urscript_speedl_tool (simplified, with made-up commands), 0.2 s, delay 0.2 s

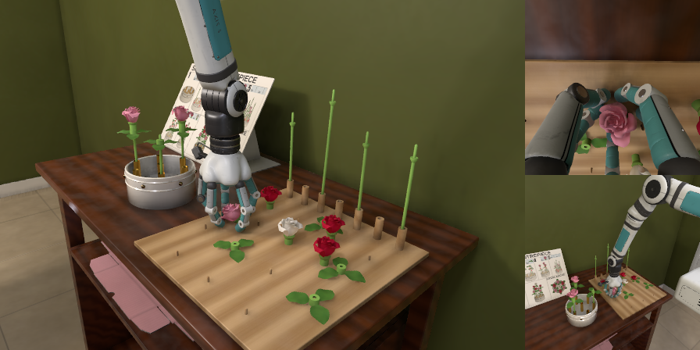R -65 392 733, 1 100 0, 98 -1 -20, 54, tips 0 -18 146, 17 -6 146, 25 34 147, -26 36 146, -17 -6 147. Base. Camera 418, 1 37 93, 100 -3 0

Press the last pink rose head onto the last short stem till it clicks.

speedl(in_tool([0.000, 0.000, 0.000, 0.00, 0.00, 0.00]), a=5)
rq_move(126)
set_thumb([0.000, 0.000, 0.000])
set_index([0.000, 0.000, 0.000])
set_middle([0.010, 0.015, -0.005])
set_ring([-0.008, 0.008, -0.003])
set_little([0.000, 0.000, 0.000])
set_base([0.000, 0.000, 0.00])
